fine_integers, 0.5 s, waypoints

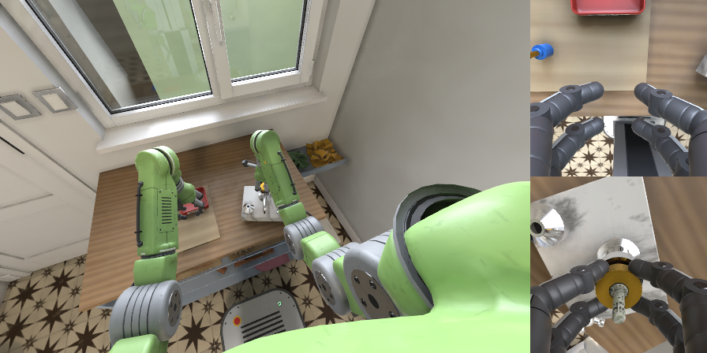R 529 -169 121, 0 0 -100, 82 -57 0, 16, tips 19 -15 145, 18 16 145, -18 17 145, -18 -17 145. L 475 124 191, 0 0 -100, 0 -100 0, 26, tips 18 21 147, 18 -21 147, -18 -21 147, -18 21 147. Base. Camera 104 -24 804, 56 -19 -81, -32 -95 0
52925,-16947,12075,-27839,-14546,-7,1584,1889,-1538,14530,1842,1647,14540,-1842,1693,14537,-1842,-1687,14521,47465,12416,19067,31401,2,25,2583,1842,2082,14663,1842,-2102,14655,-1842,-2102,14655,-1842,2102,14653,0,0,0

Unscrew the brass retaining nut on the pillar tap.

52948,-16937,12161,-19697,-24446,36,0,1780,1174,13074,1842,-2388,12008,-1842,-2260,12107,-1842,2335,12100,47447,12433,19081,31405,1,29,2554,1842,2111,14698,1842,-2064,14686,-1842,-2064,14686,-1842,2064,14685,12,-12,-2
